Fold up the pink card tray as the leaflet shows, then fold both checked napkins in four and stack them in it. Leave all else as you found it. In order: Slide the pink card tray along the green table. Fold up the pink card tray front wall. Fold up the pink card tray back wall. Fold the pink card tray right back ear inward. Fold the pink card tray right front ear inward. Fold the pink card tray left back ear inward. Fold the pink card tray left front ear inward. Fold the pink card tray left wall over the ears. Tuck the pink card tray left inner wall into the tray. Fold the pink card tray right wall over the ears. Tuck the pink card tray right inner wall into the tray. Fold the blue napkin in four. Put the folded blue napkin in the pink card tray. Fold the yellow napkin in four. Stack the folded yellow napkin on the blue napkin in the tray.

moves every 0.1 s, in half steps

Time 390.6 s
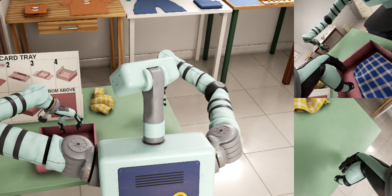C534 R526724574513570430488571569018t513524605i518555605m503554606e575683535 L433716517503600502409504459042t513488605i517434605m503433605e381658443

L523490523503468495500t500496500i500503500m500502500
L523490523504468497500t500499500i500501500m500502500
L525488523504468497500t500497500i500503500m500502500
L526488525504468497500t500499500i501500500m500501500
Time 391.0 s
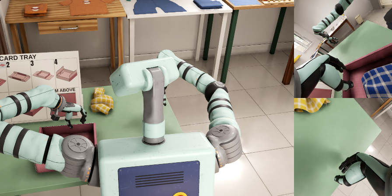C534 R526724574513570430488571569018t513524605i518555605m503554606e575683535 L438714523505600505422507438036t513485605i517437605m503436605e381658445

L524488525504468497500t500500499
L523488523503468495500t500501500i500499500m500499500
L525490523503470495500
L526490525504470497500e507488533
